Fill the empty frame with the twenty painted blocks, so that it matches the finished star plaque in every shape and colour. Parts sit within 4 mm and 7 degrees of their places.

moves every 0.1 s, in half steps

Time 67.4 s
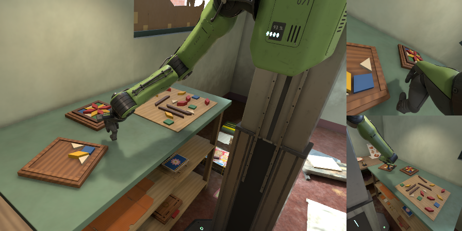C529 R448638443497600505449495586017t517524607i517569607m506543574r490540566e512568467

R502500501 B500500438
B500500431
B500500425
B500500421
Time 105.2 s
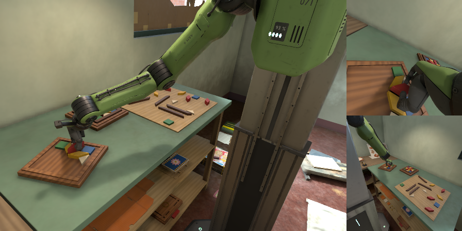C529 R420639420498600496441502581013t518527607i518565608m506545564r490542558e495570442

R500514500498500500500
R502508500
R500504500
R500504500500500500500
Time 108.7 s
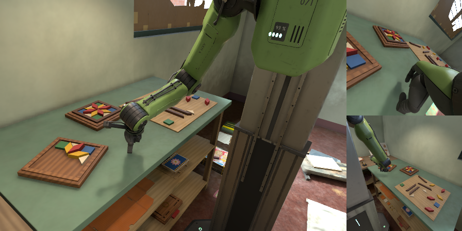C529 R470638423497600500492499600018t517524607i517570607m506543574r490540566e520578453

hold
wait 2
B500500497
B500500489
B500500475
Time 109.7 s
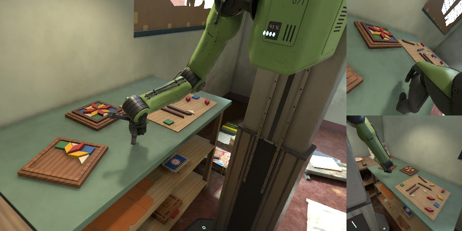C529 R473638440497600501507499600018t517524607i517570607m506543574r490540566e527578462

B500500424
B500500420
R501500502 B500500420
B500500420
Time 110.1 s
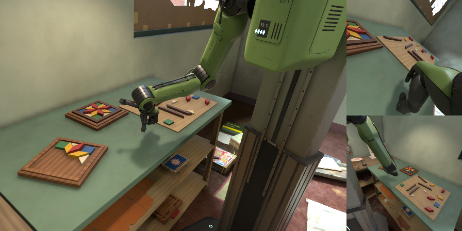C529 R483638464498600502529499596018t517524607i517570607m506543574r490540566e540578474

B500500424
B500500430
B500500437
B500500447
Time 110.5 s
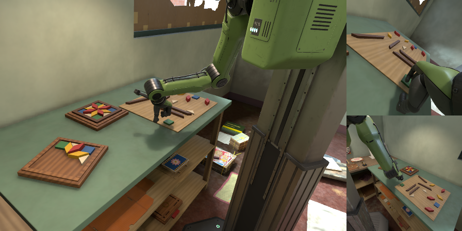C529 R497638484498600502548499588018t517524607i517570607m506543574r490540566e554578482

R499498499 B500500458
B500500472
B500500485
R499500499
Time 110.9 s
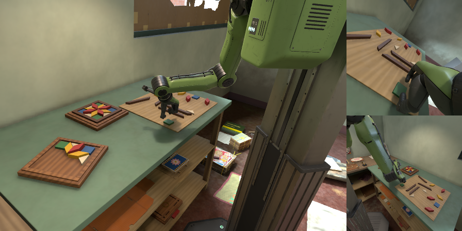C529 R504638492498600502556499583018t517524607i517570607m506543574r490540566e561578485

hold
hold
hold
Rt500499500
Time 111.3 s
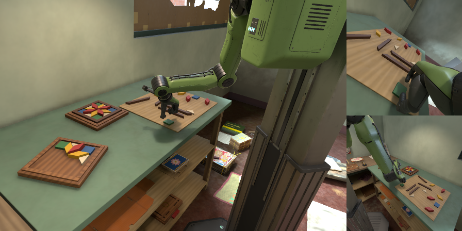C529 R504638492498600502556499583018t517524607i517570607m506543574r490540566e561578485

R503502503503502500500t498492500i498507500
R506506508503506500500
R508514509503508500500t499494500i499506500
R506520508503508500500
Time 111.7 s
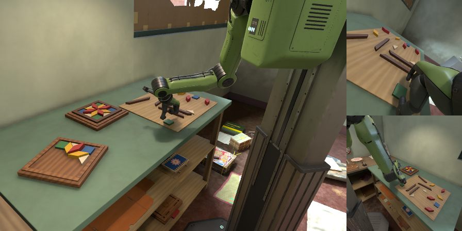C529 R505640493498600504559498581029t516516607i516577608m506543574r490540566e561578485

R505526504500506500500
R503528503
R502528501497502500500
R502524501
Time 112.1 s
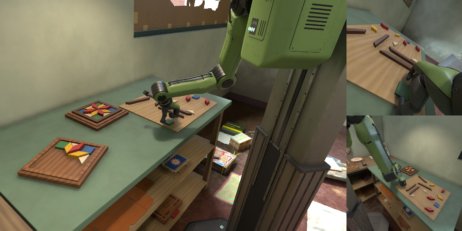C529 R505646494499600503561498579030t516516607i516578608m506543574r490540566e560579483

R501518498
R501512498
hold
R500502500500500500500
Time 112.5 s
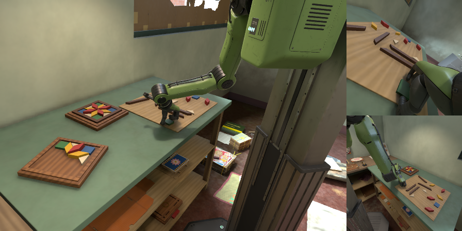C529 R506648494499600502561499579030t516516607i516578608m506543574r490540566e560579482

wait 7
Rt501505499i501495500
hold
Rt501505500i501495500
Rt500503500i500495500
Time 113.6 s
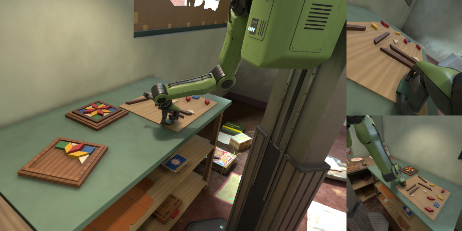C529 R505648494499600502561499579023t516520606i517573608m506543574r490540566e560579482

Rt500502500i500495500
Rt500499500i499500500
Rt500500499i500498499m500500499
Rt500502499i500497498m500500497r500500497
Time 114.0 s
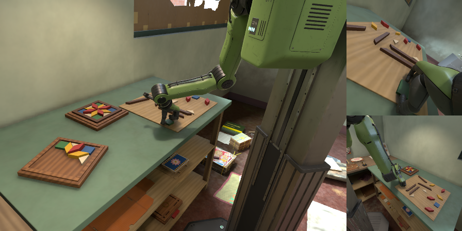C529 R506648494499600502561499579022t516520606i517571608m506543574r490540566e560579482

R500498500
R500494500t500504499i500496499m500500497r500500497
R500488500t500503499i501495499m500500497r500500497
R500480500503500500500m500500497
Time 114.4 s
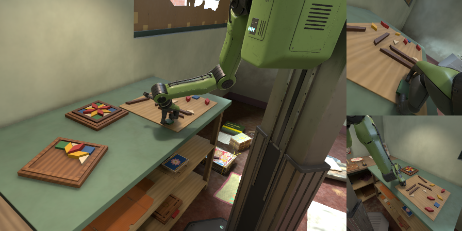C529 R505647494499600503561499579021t517522606i517571608m506544570r490540562e560579483

R500474500m500500497r500500497
R501470498503498500500
R489466504500490500500m500500497r500501498
R468458512499474502500
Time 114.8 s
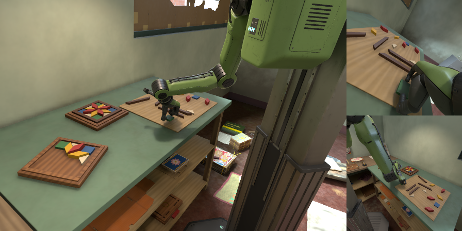C529 R505641494499600504559498581021t517521607i517571608m506544567r490541559e561578485

R445456521495456503500
R428466525492440503500m500501499r500501499
R414478529493432502500
R406488529495428503500
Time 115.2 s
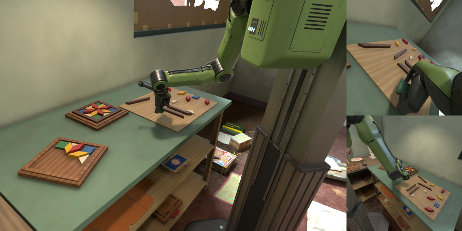C529 R491634498496600499525502597021t517521607i517571608m506544565r490542558e558574492

R401496528497428503500
R401504528500428503500
R405506524503428503500
R412508522506428502500
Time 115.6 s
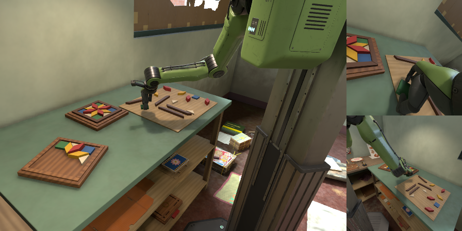C529 R471634504497600496474503597021t517521607i517571608m506545565r490542558e552571495

R425510517507436504500
R441510513509448505500
R461506508507464504500
R482502506
